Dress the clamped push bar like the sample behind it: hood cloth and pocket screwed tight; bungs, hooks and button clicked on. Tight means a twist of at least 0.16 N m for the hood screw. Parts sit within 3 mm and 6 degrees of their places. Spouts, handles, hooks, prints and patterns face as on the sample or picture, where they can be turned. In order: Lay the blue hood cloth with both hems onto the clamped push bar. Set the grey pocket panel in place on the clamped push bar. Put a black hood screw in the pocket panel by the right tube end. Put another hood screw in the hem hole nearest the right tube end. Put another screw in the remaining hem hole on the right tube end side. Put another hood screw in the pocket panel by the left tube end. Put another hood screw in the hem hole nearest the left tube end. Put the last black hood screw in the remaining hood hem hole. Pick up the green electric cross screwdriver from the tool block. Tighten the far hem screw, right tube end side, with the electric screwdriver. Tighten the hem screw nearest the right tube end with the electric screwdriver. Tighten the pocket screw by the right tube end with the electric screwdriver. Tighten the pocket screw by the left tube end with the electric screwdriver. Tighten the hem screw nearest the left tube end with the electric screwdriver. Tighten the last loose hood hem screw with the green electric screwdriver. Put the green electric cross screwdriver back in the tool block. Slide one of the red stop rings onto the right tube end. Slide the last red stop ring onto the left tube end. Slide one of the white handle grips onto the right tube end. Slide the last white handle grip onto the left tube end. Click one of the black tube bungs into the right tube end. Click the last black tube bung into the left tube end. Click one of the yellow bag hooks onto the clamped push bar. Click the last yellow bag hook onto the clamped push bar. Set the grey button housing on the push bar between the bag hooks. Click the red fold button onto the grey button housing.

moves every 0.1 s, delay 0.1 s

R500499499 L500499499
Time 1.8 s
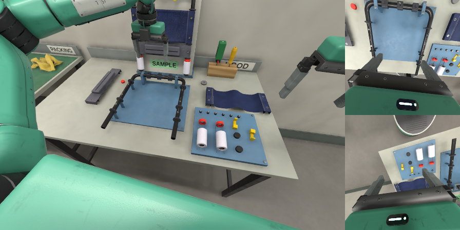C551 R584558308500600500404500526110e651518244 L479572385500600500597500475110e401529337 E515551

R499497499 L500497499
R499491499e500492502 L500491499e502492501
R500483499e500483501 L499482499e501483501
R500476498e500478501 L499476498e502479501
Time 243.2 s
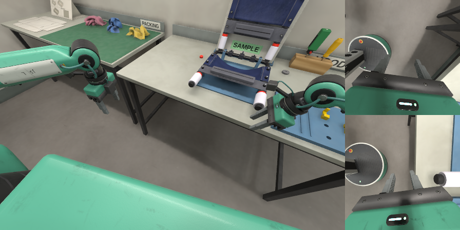C551 R583607322467593516525492597042e658536241 L437604345500600500526500597072e356548300 E515551

R538501467500472489500
R539501468501472489500
R540500468501472489500
R539500468500472489500e504509470
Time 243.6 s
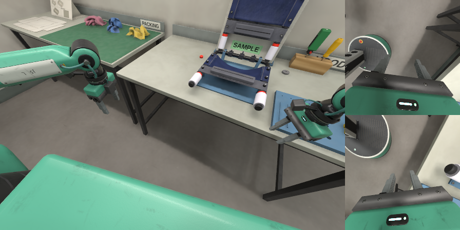C551 R600608308477597506481489598042e662542226 L437604346500600500526500597072e356548301 E515551

R539501469500472489500e502509471
R539501469500472489500
R537500470500474489500
R534500474500477490500
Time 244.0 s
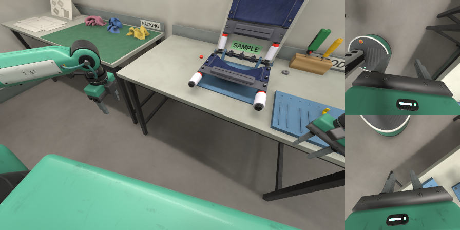C551 R616608295491600501441494581042e662549211 L437604346500600500526500597072e356548301 E515551

R527500480500482492500
R518499486500488494500
R509499493500494496500
hold
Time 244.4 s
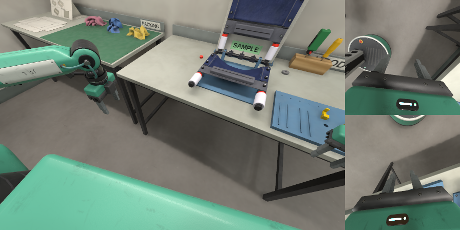C551 R624608289499600501426499567042e662554203 L437604346500600500526500597072e356548301 E515551

hold
R500499499
hold
B502500500
B510499500
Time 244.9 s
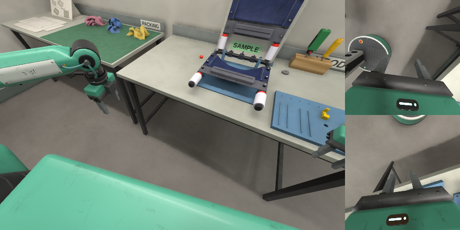C551 R625608289500600500426500567042e662554203 L437604346500600500526500597072e356548301 E515551

B521497500
B532495501
B541494501
B548493501
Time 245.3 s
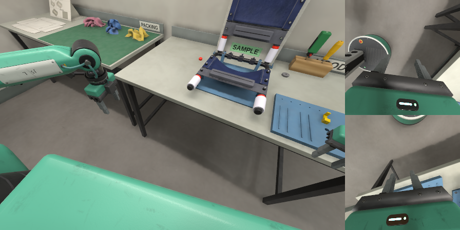C551 R625608289500600500426500567042e663554206 L437604346500600500526500597072e357548304 E515551

B554492501
B559492501
B561492501
B563491501
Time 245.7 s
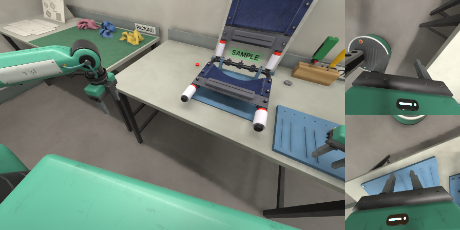C551 R625608289500600500426500567042e662554203 L437604346500600500526500597072e356548301 E515551

B562491501
B559492501
B555492501
B548493501
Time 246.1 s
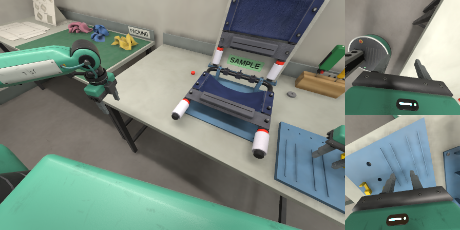C551 R624608289500600500426500567042e663554205 L437604345500600500526500597072e357548303 E515551

B539494500
B530496500
B521497500
B510499500
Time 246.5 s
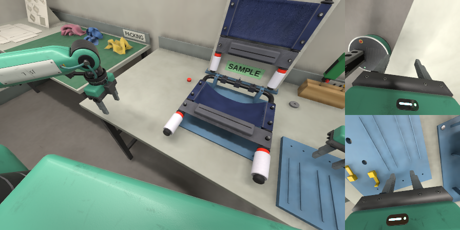C551 R624608288500600500426500567042e661554202 L437604345500600500526500597072e355548300 E515551

hold
hold
hold
hold
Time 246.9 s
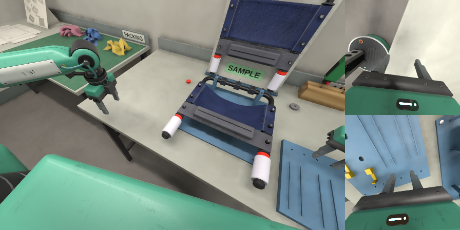C551 R625608289500600500426500567042e662554203 L437604345500600500526500597072e356548301 E515551

hold
hold
hold
E496499
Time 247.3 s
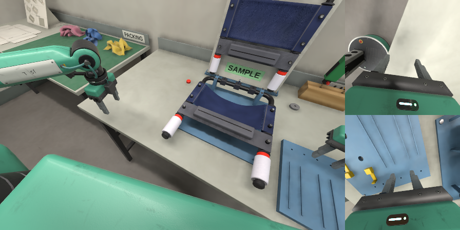C551 R625608289500600500426500567042e662554203 L437604346500600500526500597072e356548301 E515551

E477492
E446481
E414470
E394463
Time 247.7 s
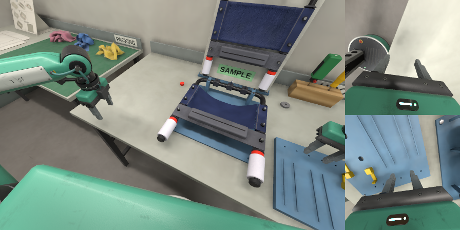C549 R616609304500600500418500557042e664555224 L422605335500600500513500599072e348549280 E507548

E392463
E409469
E441480
hold
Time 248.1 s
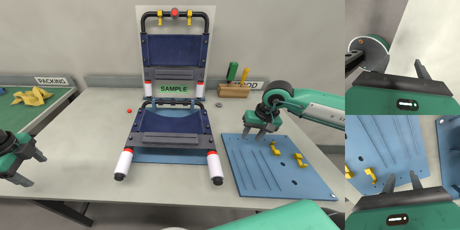C540 R573612344500600500401500516042e651558292 L385608290500600500469500595072e341552208 E482539

hold
hold
hold
hold
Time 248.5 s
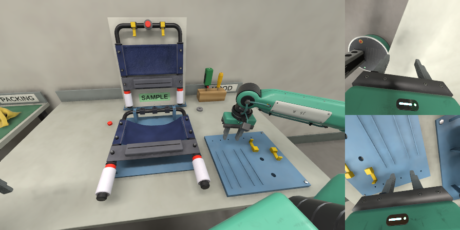C539 R565613349500600500400500510042e647558302 L381608282500600500463500593072e343552198 E478538

hold
R510499498500500500494
R521500495
R534500493
R543499491
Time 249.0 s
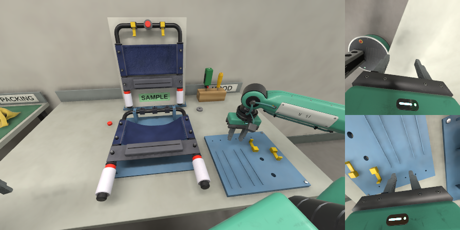C539 R574613347500600500400500510036e651564293 L381608282500600500463500593072e343552197 E478538

R548499490
R548500491e508531460
R548500491e506524461
R548500491e505511462
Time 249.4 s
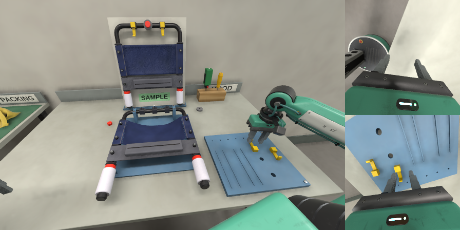C539 R595613344499600500400499510036e655577274 L381608282500600500463500593072e343552198 E478538

R544499491e505500465
R536499492e504493472
R525501495
R516504497
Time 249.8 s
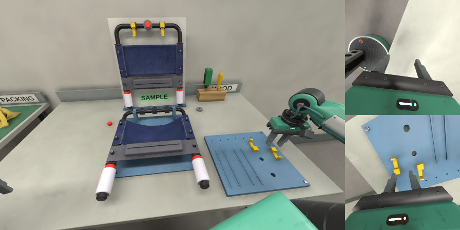C539 R610613341499600500400499510036e657577263 L381608282500600500463500593072e343552198 E478538

R508505498
R502505498
R500503499
R500501499
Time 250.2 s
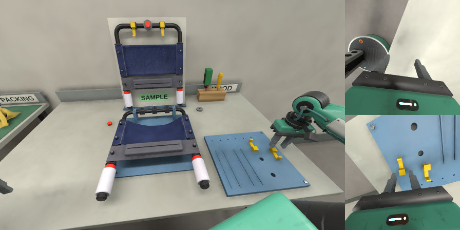C539 R613616341500600500400500510036e657577259 L381608282500600500463500593072e343552198 E478538

R500500499
hold
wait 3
R499499499
hold
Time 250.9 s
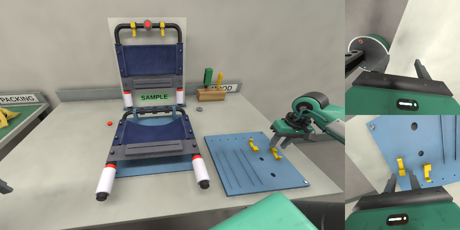C539 R613616341500600500400500510036e657577259 L381608282500600500463500593072e343552198 E478538

hold
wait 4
R501508501500501500500
R502516503
R502518502
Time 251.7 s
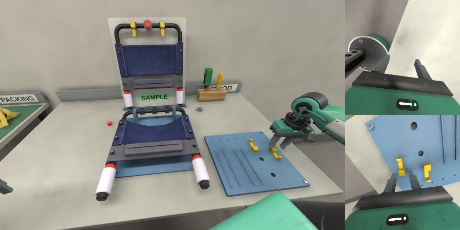C539 R613617341500600500401500510036e657577259 L381608282500600500463500593072e343552198 E478538

R501515500
R500508499
hold
hold
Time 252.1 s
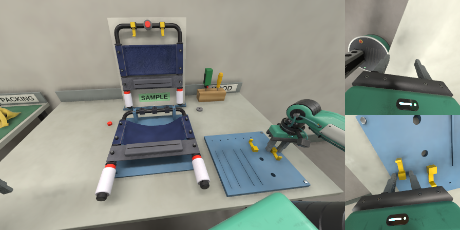C539 R614624342500600500401500510036e657576259 L381608282500600500463500593072e343552198 E478538

R500499499500500500464
hold
hold
hold
hold
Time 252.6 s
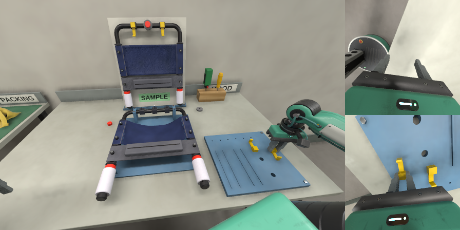C539 R614624342500600500401500510019e657576259 L381608282500600500463500593072e343552198 E478538

hold
R499488500e499502505
R495476501e499502509
R484466505500499500500e499496521
R472463510e499489533
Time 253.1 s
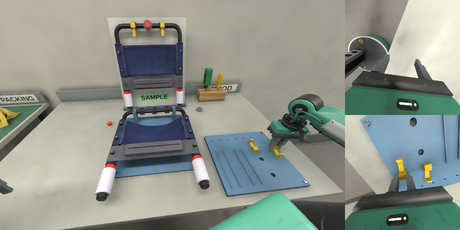C539 R612617342500600500401500510019e657577260 L381608282500600500463500593072e343552198 E478538

R460469514500498500500e497485542
R454479516500497500500
R450486517
R449491517500498500500
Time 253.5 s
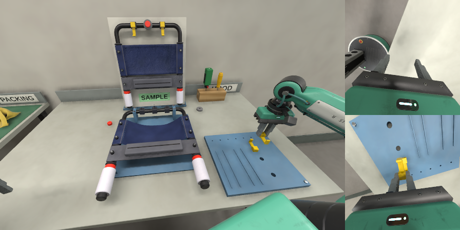C539 R591604350500600500400500507019e654567284 L381608282500600500463500593072e343552198 E478538

R450493517
R450493518500498501500
R449493518
R449493517501498501500e471476546
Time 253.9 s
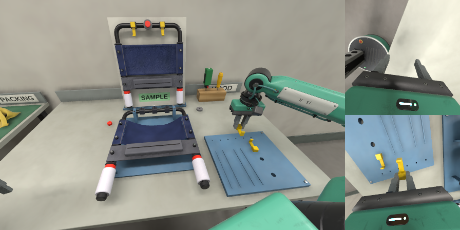C539 R571602357500600499400501504019e648560300 L381608282500600500463500593072e343552198 E478538

R449493517501498500500
R449492518501498500500
R450493518500498501500
R450492518500498501500
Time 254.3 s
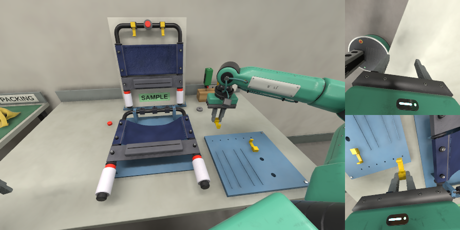C539 R545599366501600499400501501019e629548325 L381608282500600500463500593072e343552197 E478538

R449493517500498500500
R449493517501498500500e455484532
R450493517501498501500e454485528
R450492518500498501500
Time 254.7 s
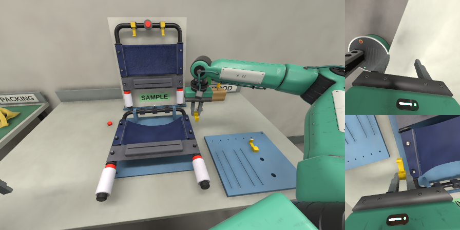C539 R525597373501600499400501498019e614543336 L381609282500600500463500593072e343553197 E478538

R450493518500498501500
R450493518501498500500
R450492518501498500500
R450493517501498501500
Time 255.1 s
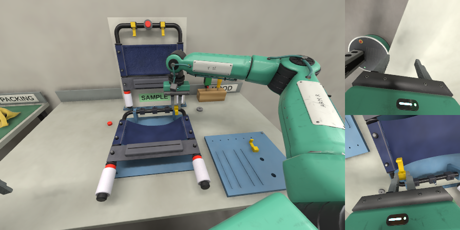C539 R499594382501600499400501495019e587539348 L381609282500600500463500593072e343552197 E478538

R451493517501498501500e447495511
R450493518500498501500e444495508
R450492518500498500500
R452494518501498500500
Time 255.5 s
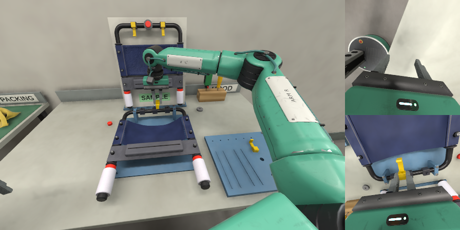C539 R479592389500600499400500493019e569537352 L381609282500600500463500593072e344552197 E478538

R456503516501498501500
R464511514501498501500
R476516510
R488517505501499500500
